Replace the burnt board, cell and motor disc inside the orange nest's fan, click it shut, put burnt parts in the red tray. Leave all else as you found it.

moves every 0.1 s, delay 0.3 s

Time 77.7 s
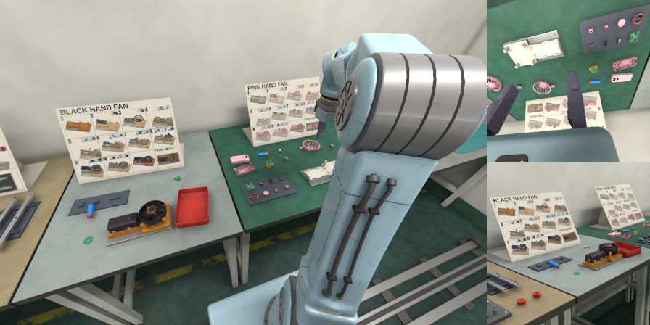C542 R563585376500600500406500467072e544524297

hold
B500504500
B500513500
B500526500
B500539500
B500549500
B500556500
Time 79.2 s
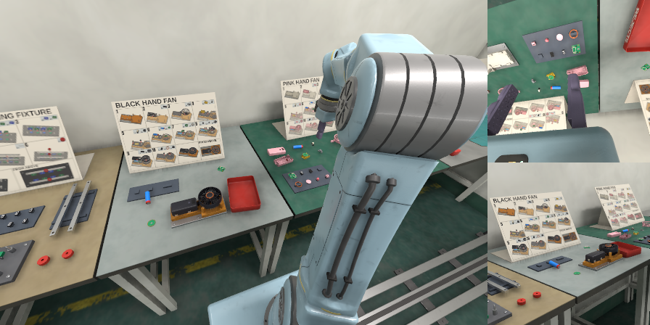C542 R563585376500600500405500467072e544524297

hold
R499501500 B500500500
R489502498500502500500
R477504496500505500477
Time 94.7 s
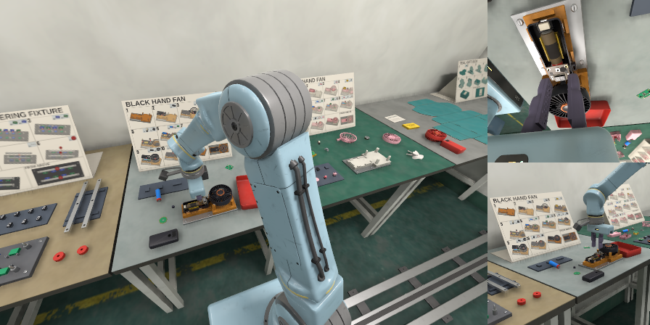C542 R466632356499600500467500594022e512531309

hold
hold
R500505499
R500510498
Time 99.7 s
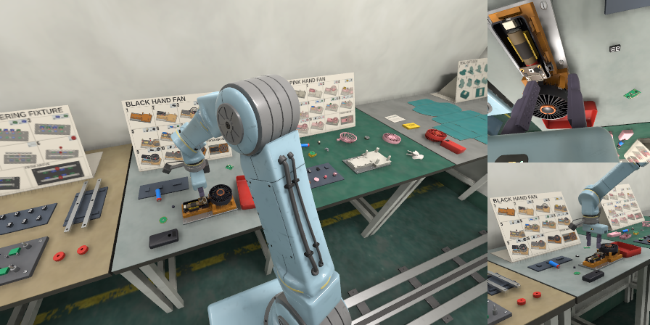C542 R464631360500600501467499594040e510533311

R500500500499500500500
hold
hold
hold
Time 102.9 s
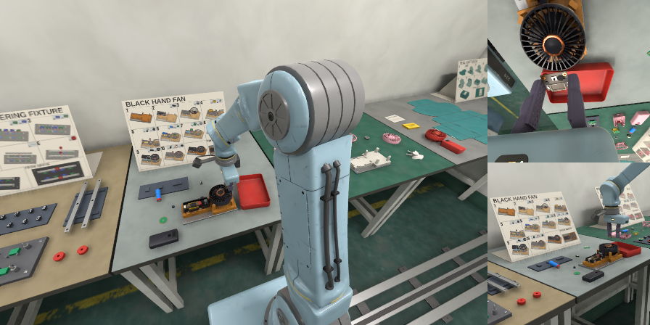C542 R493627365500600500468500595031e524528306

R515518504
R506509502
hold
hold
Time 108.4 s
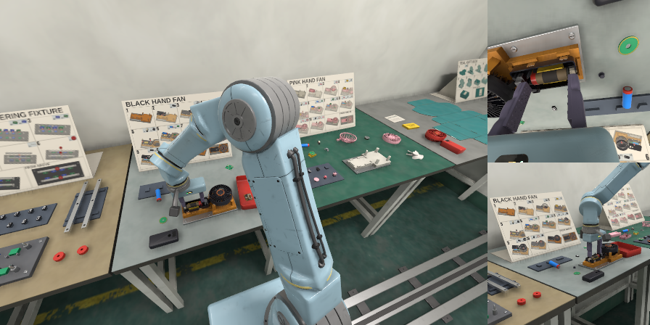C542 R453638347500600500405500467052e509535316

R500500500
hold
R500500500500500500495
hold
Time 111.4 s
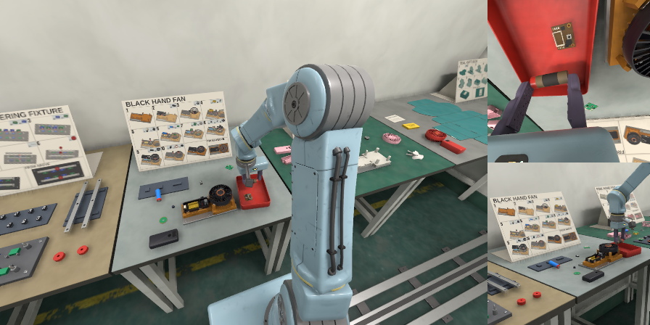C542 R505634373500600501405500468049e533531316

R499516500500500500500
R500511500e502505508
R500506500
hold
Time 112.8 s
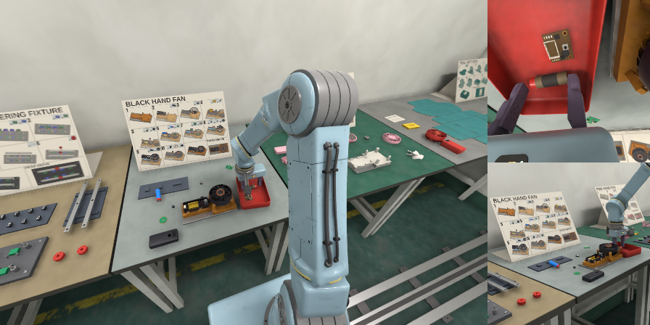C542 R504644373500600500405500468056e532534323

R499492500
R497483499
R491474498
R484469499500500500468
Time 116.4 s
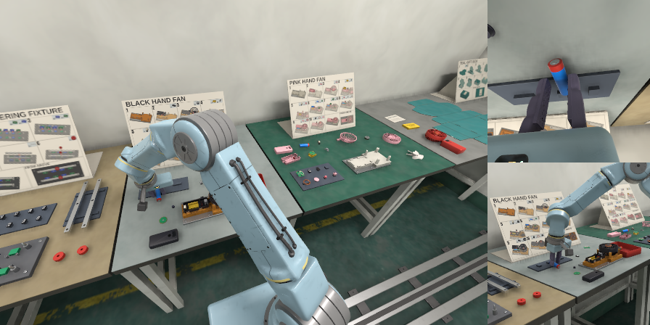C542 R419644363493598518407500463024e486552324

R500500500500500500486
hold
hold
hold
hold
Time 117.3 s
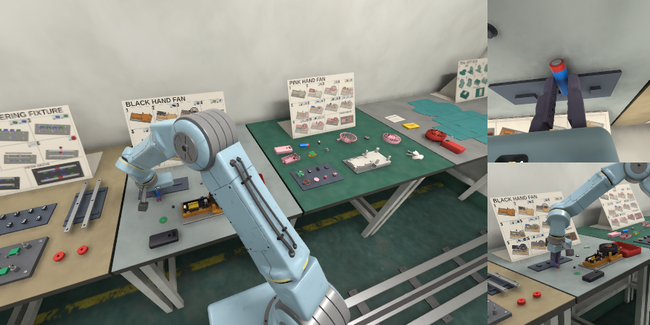C542 R419644364493598518407500463015e486552324

R501491499499497500500
R505482497498492499500
R514477494497484498500
R522478491496476498500
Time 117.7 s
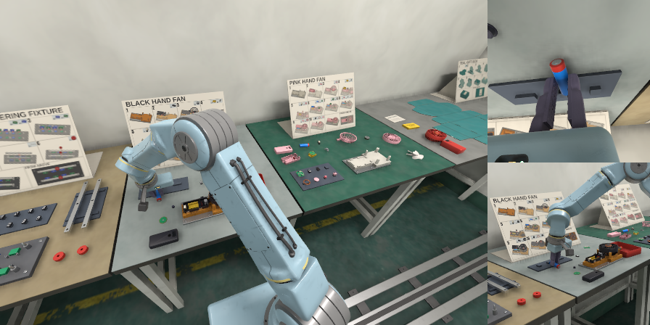C542 R420644363493598518407500462015e487551324

R528480489495470497500
R529484487495468495500
R529488487495466494500
R530490487496465494500
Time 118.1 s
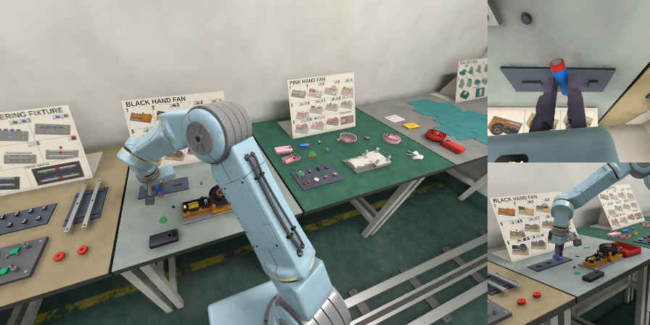C542 R426635361491599511421500438015e498545324

R531493488496465494500e524492502
R531494488497465493500e522492500
R532497489499466493500
R532499488500467493500
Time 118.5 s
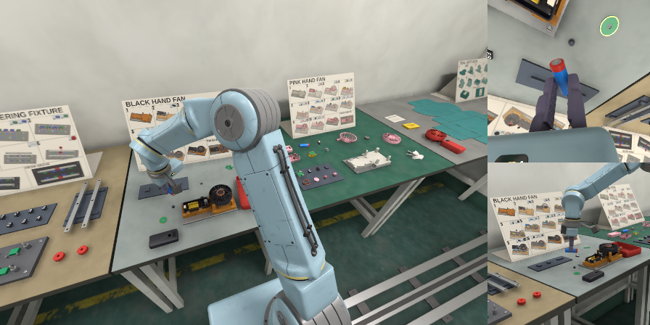C542 R439629355496600502461500408015e509540324

R533505488500470494500
R530512490500474495500
R519516494500482496500
R508517497500490498500
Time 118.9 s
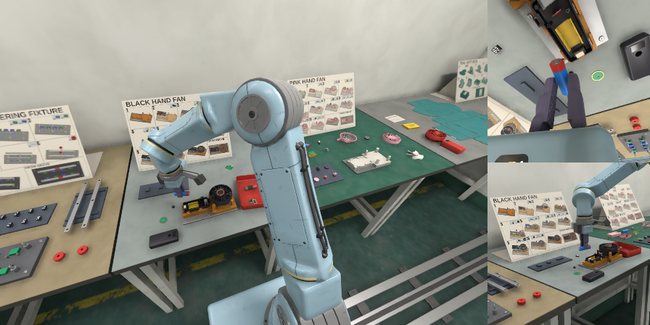C542 R453629350506600501511500401015e517536322

R502511499500496499500
hold
R500500500
hold
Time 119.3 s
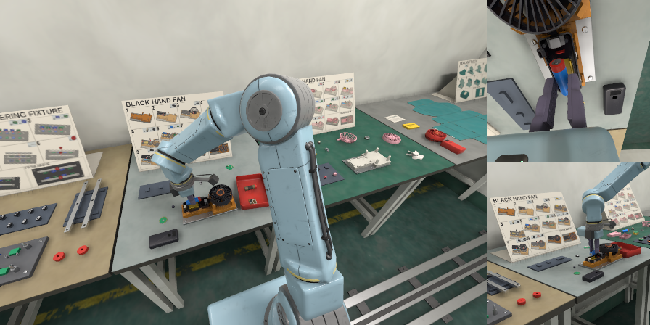C542 R461635348510599503534499406015e517536323

hold
R499502499500500501500
R498504499
R499504499
R499503500
R499501500500500501500
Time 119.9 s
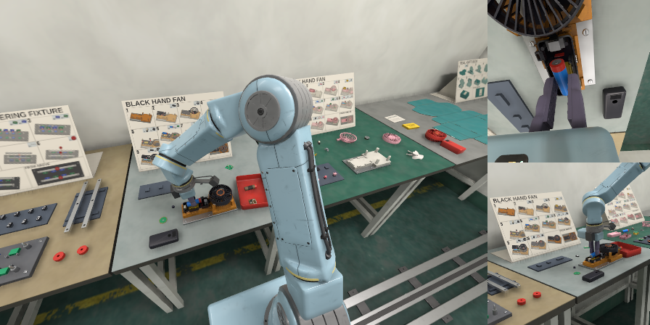C542 R460636348509600503534500406015e517537323

R498501499
R499501499499500503500
R499503500498500506500
R501503501497500508500
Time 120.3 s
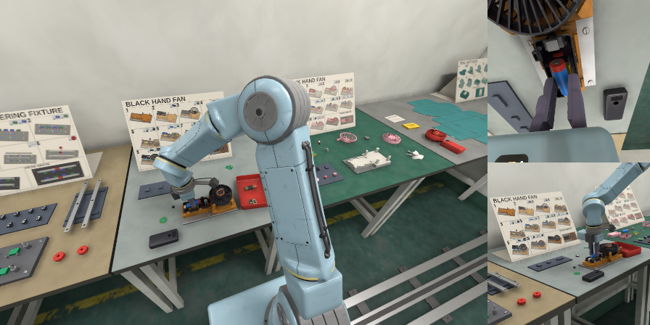C542 R460637348509600503534500406015e517537323

R501503500497499507500
R501502500498500505500
R500501500
hold
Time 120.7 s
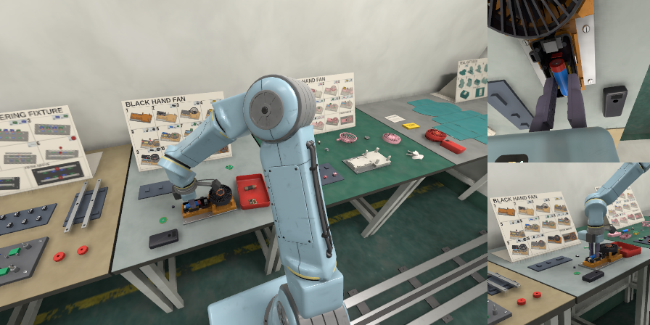C542 R460638348500600500534500406015e521537325

hold
R500500500500500500510
R500500500500500500509
hold
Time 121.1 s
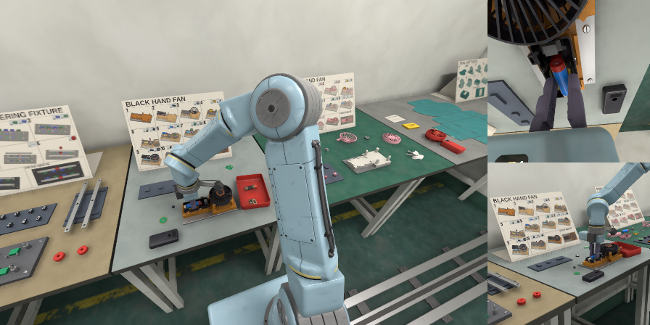C542 R460638348497600499534500406015e522537325

hold
R500501500
hold
hold
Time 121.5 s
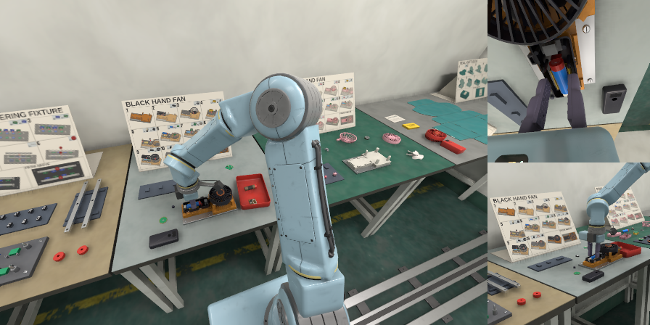C542 R460638348497600499534500406024e522537325

R501493500500502500500
R502485501500505500516
R505480511500513500500
R508480522500521499500
R511485530500527499500
R511491532500531500500
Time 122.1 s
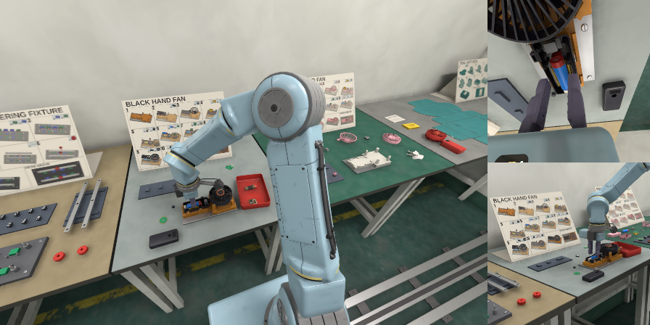C542 R460634348497600499529500404028e523535322

R512496533500533500500
R511498531500533499500e500505509
R511500530500534499500
R511501530500535500500
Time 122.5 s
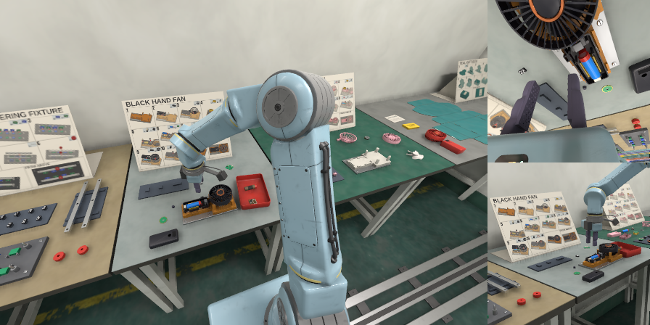C542 R465629361497600500487500401040e524535322

R510502529500535500500
R510503529500535499500
R511504529500534499500
R511504529500534500500
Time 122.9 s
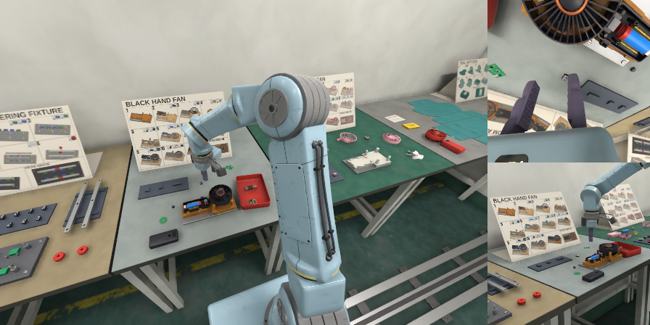C542 R469628374498600501439499421040e523538327

R511505530500534500500
R510505529500534500500
R510507530500533500500
R512509531500532500500
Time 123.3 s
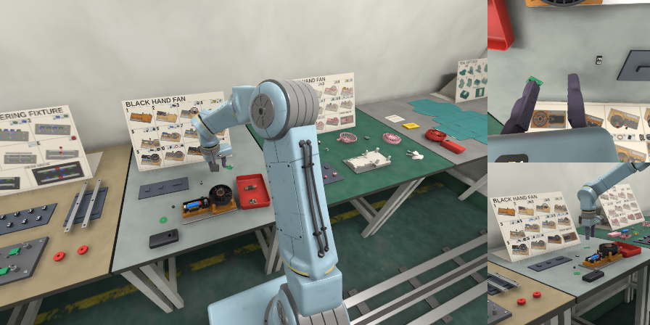C542 R474630387499600501408500462040e520542332

R512511532500530500500
R511512530500526500500
R508513523500519500500
R506512515500512500500
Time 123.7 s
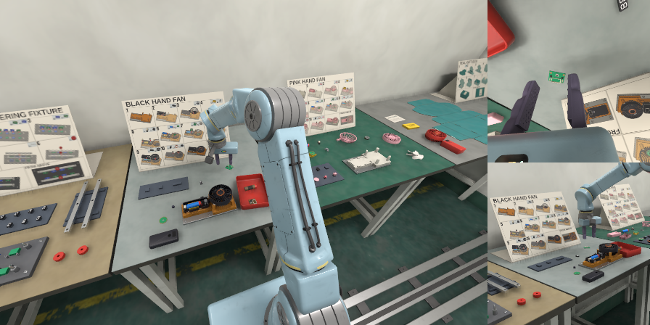C542 R479634400500600500401500511040e518548339

R502507507
R501502502500501500500
hold
hold
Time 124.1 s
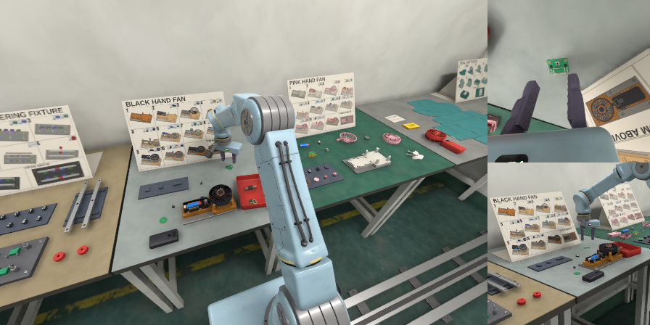C542 R482639409500600500406500535040e516553344

hold
R500509501500504500500
R500518501500507500500e500507507
R500521501500506500500
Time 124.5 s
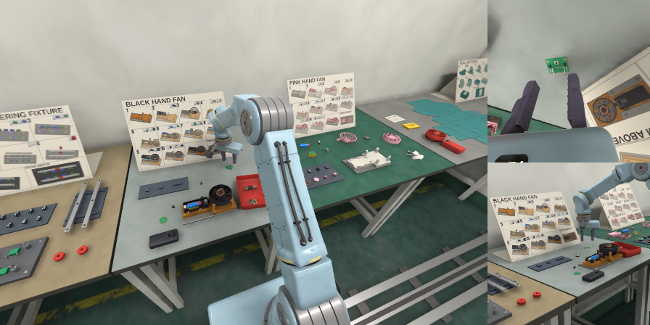C542 R482639409500600500406500535040e516553344

R501517500
R500512500
R500507500
R501503500
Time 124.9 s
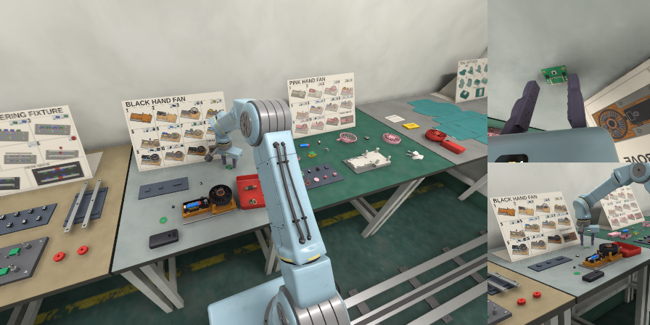C542 R482646410500600500409500542040e516556346

R502501499500500500492
hold
hold
hold
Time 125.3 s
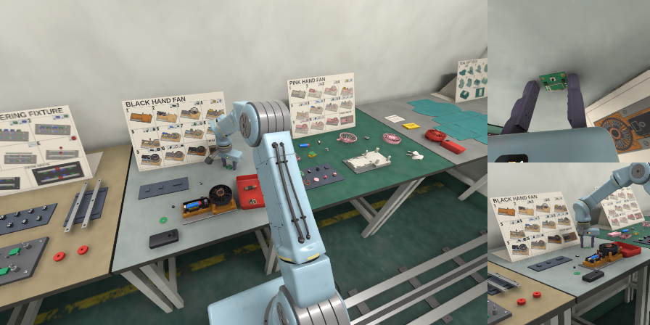C542 R482648410500600500409500542039e516556347

R500501500500500500495
hold
R500501500500500500494
hold
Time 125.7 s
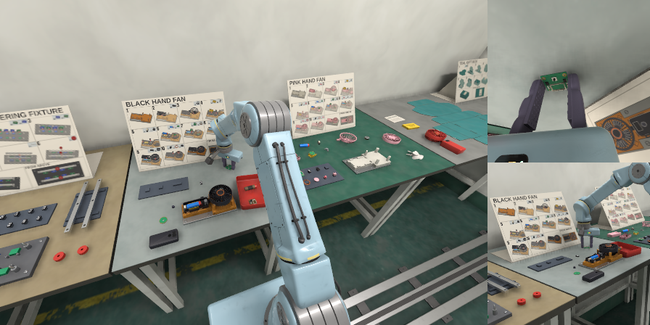C542 R482648410500600500409500542032e516556347

hold
hold
R499492498500501500500
R498481494500503500500
R495471483500507500500
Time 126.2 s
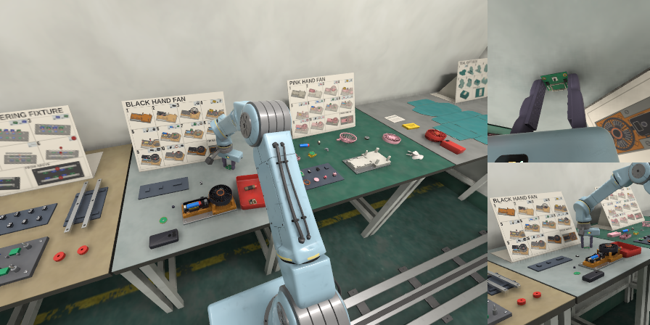C542 R482648409500600500409500542031e516556347

R491468472500511500500
R487469464500515500500
R486473461499517500500
R486477459499518500500
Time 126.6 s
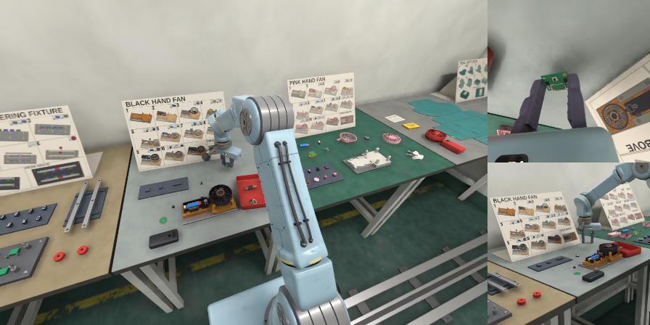C542 R480637402500600500414500552031e515548339

R485480457500518501500
R485484456500519500500
R485487455499519500500
R484493453499518500500
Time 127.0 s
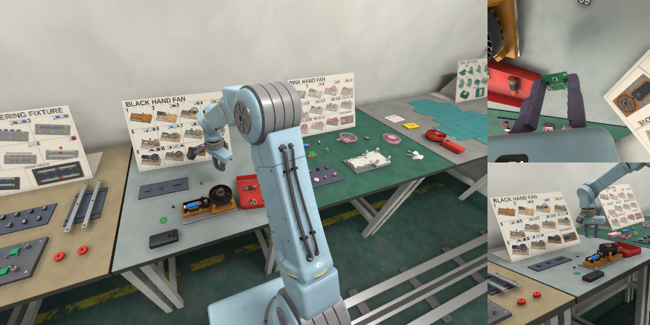C542 R474627385499600500431499572031e514538323

R485501455500517501500
R486514460500515500500
R489524468500513500500
R493526482500509500500
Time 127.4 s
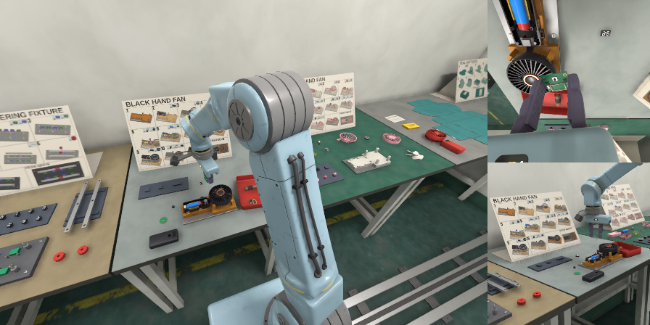C542 R468624365499600500453499588031e513531310

R497522492500505501500
R500513498
hold
R500500500
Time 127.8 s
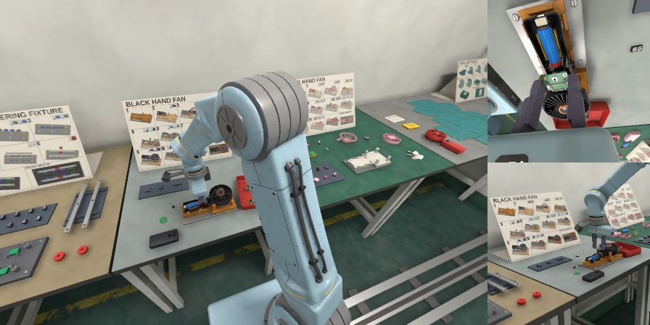C542 R465634356499600501466499594031e509532308

hold
hold
hold
R501502500
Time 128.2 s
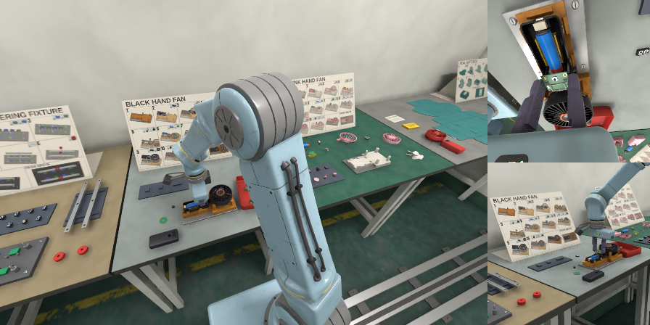C542 R465635356498600501466499594031e508532309

R501503501
R501503501
R501503501
R501504500
R500503500
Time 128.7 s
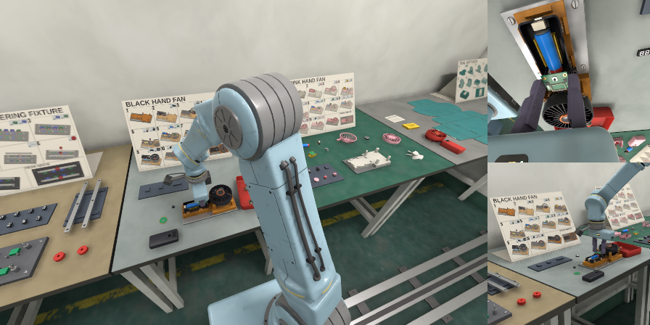C542 R465636356499600500466499594031e508532309

hold
hold
R500501500500500500510
R500501500500500500508
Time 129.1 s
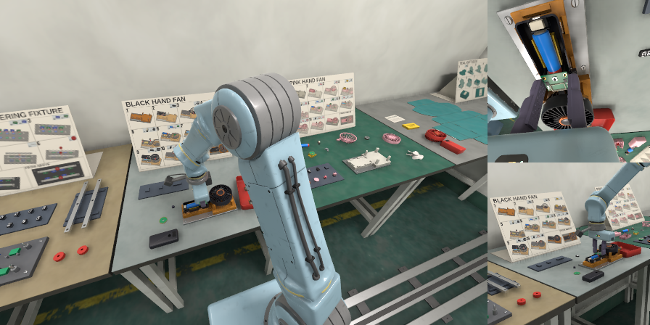C542 R465637356499600500466499594031e508533310

hold
hold
hold
hold
R499492503
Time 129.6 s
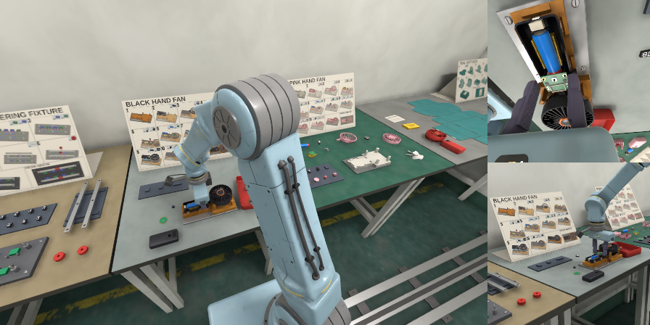C542 R465637356499600500466499594039e508533310

R498484508500500500483
R495484520
R492490533
R489500543e491518529
R489509547500501499500e487524536
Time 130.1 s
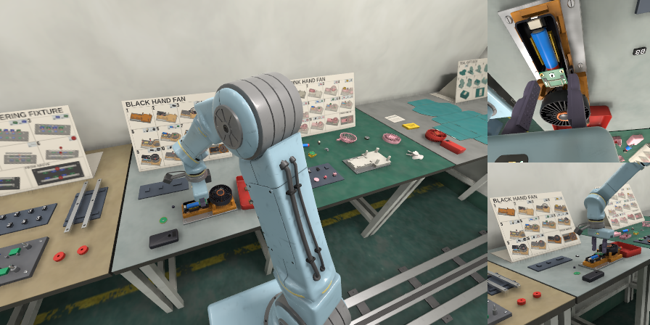C542 R465633358499600500466499594036e508533310

R489520546
R490526539
R494526525
R497521513
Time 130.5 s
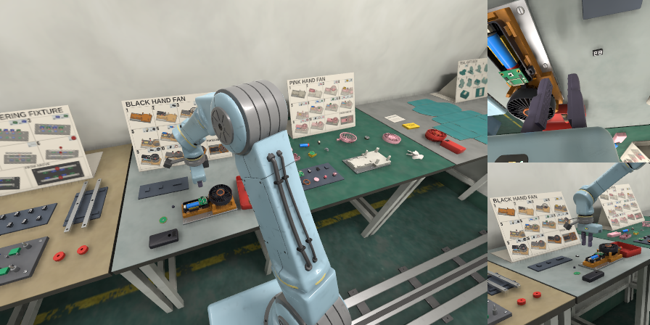C542 R460634377500600500467500594022e503542324

R499511504
R500504501500500500500
hold
hold
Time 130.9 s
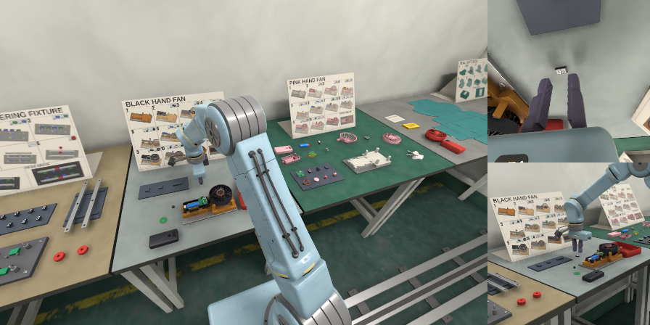C542 R457644386500600500467500594022e499549331

hold
R500506498
R500511497500499500500
R500508497
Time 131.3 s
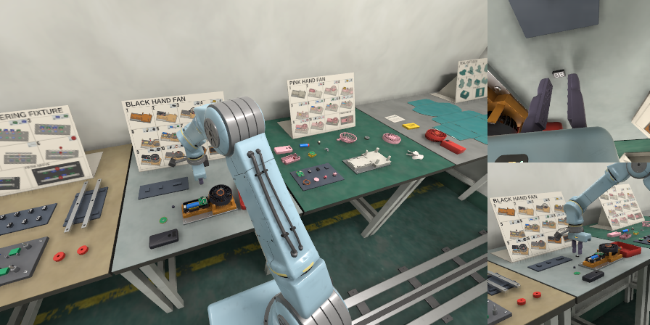C542 R458644386500600500467500594022e499549331

R500502498
hold
hold
R500500500500500500494
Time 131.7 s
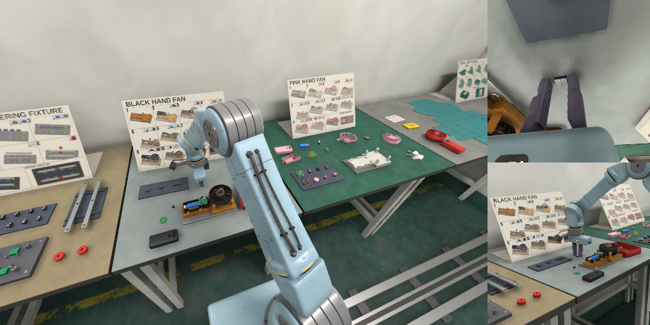C542 R458647385500600500466500594022e499550332

hold
hold
hold
R500500500500500500494
hold
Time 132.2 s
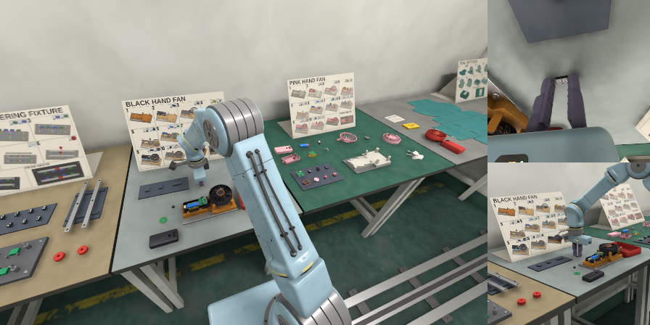C542 R458647385500600500466500594016e499550332

R500500500500500500494
hold
hold
hold
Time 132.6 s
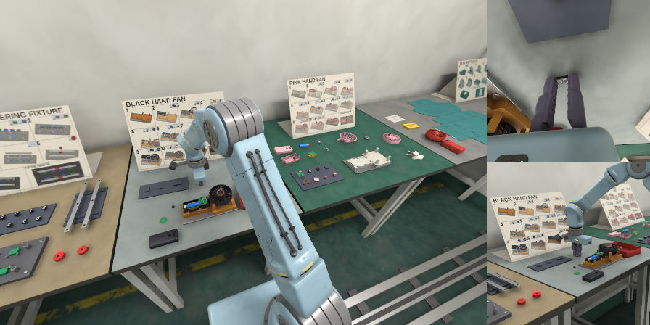C542 R458647385500600500466500594015e499550332

R501490498
R502480494
R506473482
R509471469
R512474459500501500500
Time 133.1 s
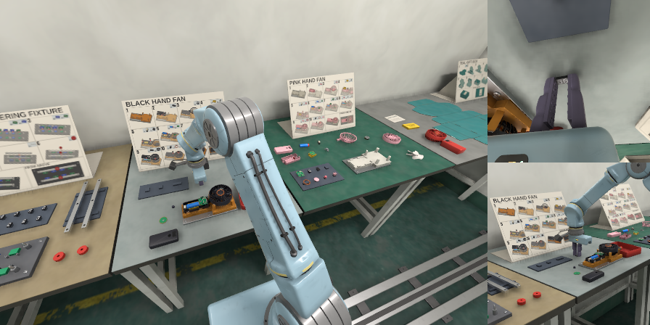C542 R458644384500600500466500594015e500547329

R513481454
R513490454
R512497458500500500500
R508505470
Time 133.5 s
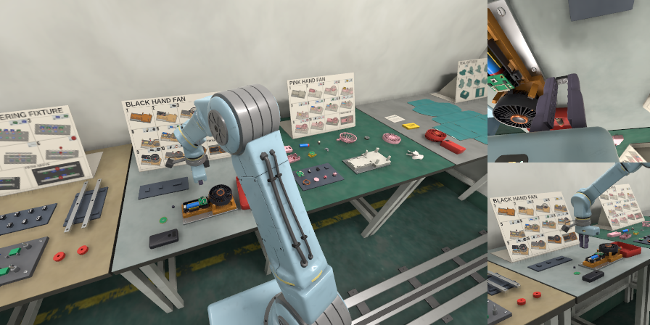C542 R462633371500600500467500594015e507536315

R505510484
R502508495
hold
R500500500
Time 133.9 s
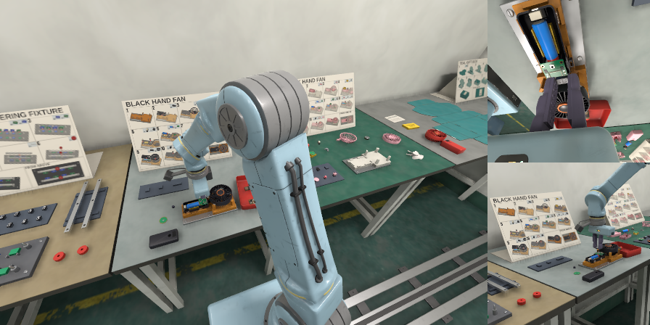C542 R467633355499600501467499594015e510531307

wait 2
R501501500
R502503500501500501500
R503503500
R502502500
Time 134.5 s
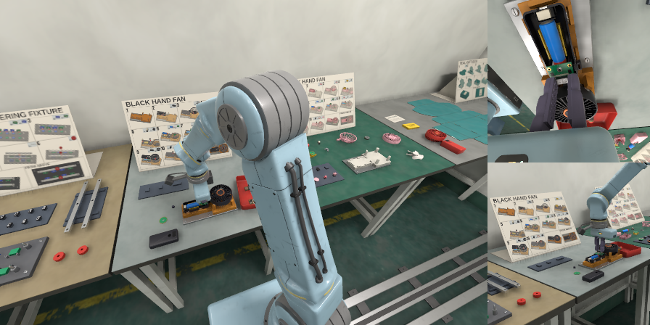C542 R467634355500600500467499594015e510531308

R501502500
R500503500
hold
R500501500
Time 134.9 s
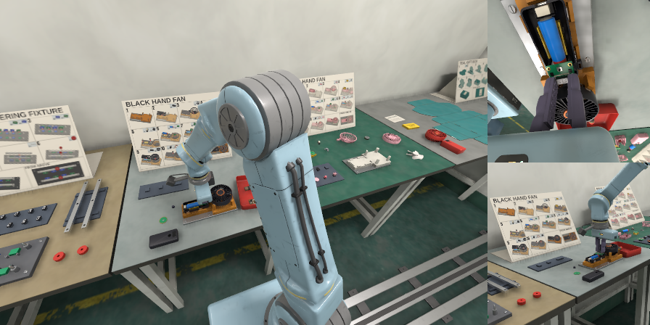C542 R468636355499600501467498594015e510531308

hold
hold
R500501500500500500510
R500501500500500500508
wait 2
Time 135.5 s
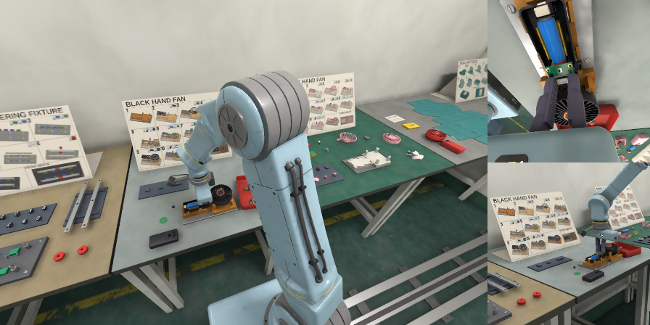C542 R468636355499600501467498594015e510531308

hold
hold
R497492501
R492485502500500500493
R477482502
